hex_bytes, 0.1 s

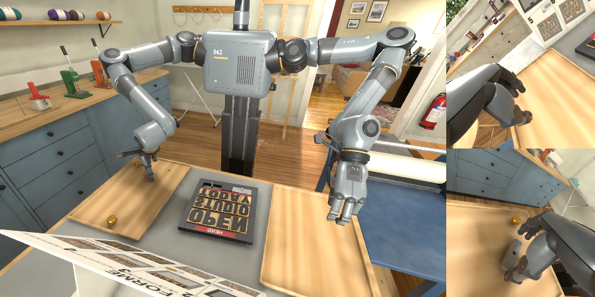R -277 493 598, 0 100 1, -47 0 88, 76, tips 17 0 123, 28 92 125, 6 93 124, -13 40 66. L 306 425 359, 0 100 0, 31 0 95, 39, tips 16 -18 124, 26 -74 125, 6 -74 125, -13 -40 66. Base. Camera 538, 1 55 84, 100 -2 0

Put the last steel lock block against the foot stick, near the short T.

8007FB84980080080035280080080080080080080080080080080080080080080080080080097B800800800800800800800800800800800800800800800
